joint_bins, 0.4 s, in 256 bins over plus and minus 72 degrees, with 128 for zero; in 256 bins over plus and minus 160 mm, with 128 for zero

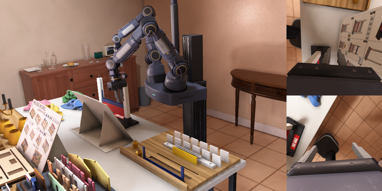R joints 4 -6 -30 120 -24 56 10, 269 -412 297, 0 0 -100, -52 -85 0, 110. L joints -7 37 7 103 140 -57 150, 443 170 212, -6 17 -98, 94 33 0, 20. Torso joints 586. Base. Camera 865 1778 737, -32 -90 -29, -93 35 -7

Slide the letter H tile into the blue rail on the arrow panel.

128 128 128 128 128 128 128 255 138 118 118 148 115 139 125 46 128 128 128 128
